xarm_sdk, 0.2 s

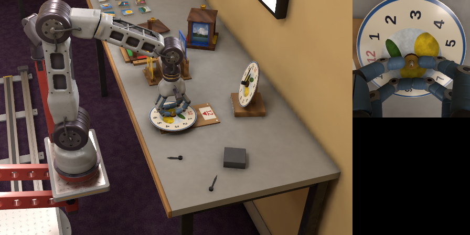R 655 -82 28, 0 -1 -100, -100 -4 0, 17, tips 18 -16 130, 18 17 131, -18 6 127, -18 -5 127. Camera 250 -1426 1132, 23 74 -63, 96 -29 1
arm.set_servo_cartesian([655.1, -81.9, 28.4, -179.9, -0.5, -87.8])
arm.set_gripper_position(116)
arm.move_thumb(18.4, -16.0, 129.9)
arm.move_index(18.4, 17.2, 131.0)
arm.move_middle(-18.4, 5.8, 127.5)
arm.move_ring(-18.4, -5.1, 127.1)

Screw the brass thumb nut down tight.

arm.set_servo_cartesian([653.6, -81.5, 28.4, -179.9, -0.5, -84.3])
arm.set_gripper_position(17)
arm.move_thumb(18.4, 3.0, 117.9)
arm.move_index(17.4, -12.8, 108.7)
arm.move_middle(-18.4, -15.2, 111.5)
arm.move_ring(-18.4, 14.9, 111.2)
